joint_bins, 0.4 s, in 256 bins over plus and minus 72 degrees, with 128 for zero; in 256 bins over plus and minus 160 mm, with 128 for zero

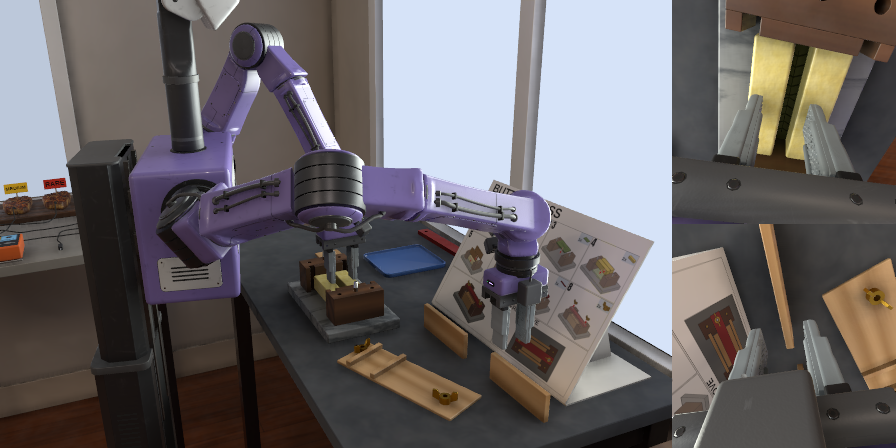R joints 125 44 39 82 95 84 -108, 573 -341 107, 0 0 -100, -97 -26 0, 36. L joints 158 -11 38 124 -1 -38 161, 343 27 81, 1 0 -100, -97 -23 -1, 39. Torso joints 729. Base. Camera 163 -1246 651, 13 93 -33, 99 -14 -3

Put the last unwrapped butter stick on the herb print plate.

128 128 128 128 128 128 128 98 129 127 128 129 129 129 128 255 128 128 128 128
